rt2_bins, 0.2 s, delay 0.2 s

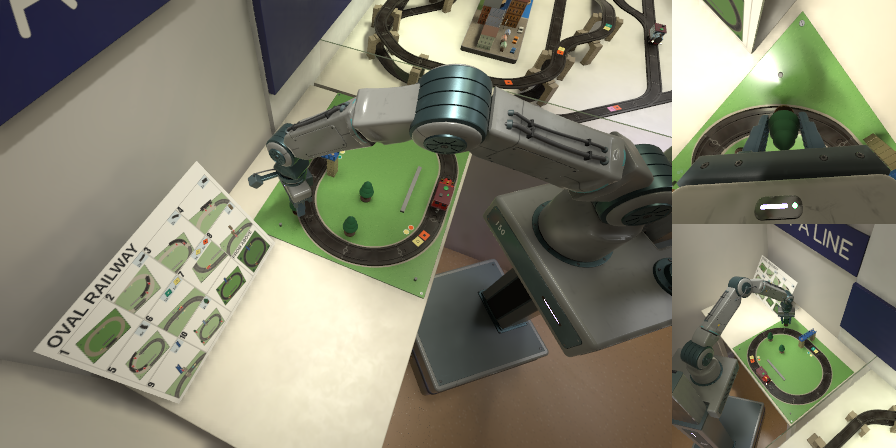R 600 -309 873, 0 0 -100, 20 -98 0, 41. Base. Camera 652 192 1617, -16 -48 -86, -96 28 2

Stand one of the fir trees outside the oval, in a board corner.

0 137 130 121 128 129 135 175 128 128 128
